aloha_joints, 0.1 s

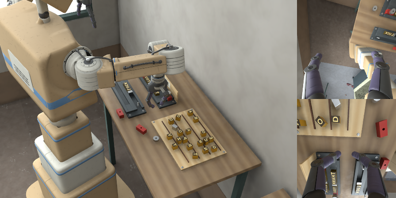R joints 92 28 -114 100 -67 -3 -4, 375 -226 61, 0 0 -100, -97 26 0, 27, tips 0 -22 146, 0 22 146. L joints 136 41 -123 117 -74 29 -109, 347 299 277, 0 0 -100, 0 -100 0, 126, tips 0 75 146, 0 -74 147. Torso joints 546. Base. Camera -433 -1168 1239, 46 57 -68, 78 -63 0
[2.377, 0.707, -2.145, 2.050, -1.289, 0.504, -1.899, 1.00, 0.000, 0.075, 0.146, 0.000, -0.074, 0.147, 1.605, 0.482, -1.982, 1.741, -1.171, -0.048, -0.064, 0.22, 0.000, -0.022, 0.146, 0.000, 0.022, 0.146, 0.546, 0.000, 0.000, 0.000]

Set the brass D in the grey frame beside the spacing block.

[2.373, 0.708, -2.146, 2.052, -1.286, 0.500, -1.897, 1.00, 0.000, 0.075, 0.146, 0.000, -0.074, 0.147, 1.614, 0.608, -2.012, 1.737, -1.151, -0.045, -0.195, 0.21, 0.000, -0.022, 0.146, 0.000, 0.022, 0.147, 0.547, 0.000, 0.000, 0.000]
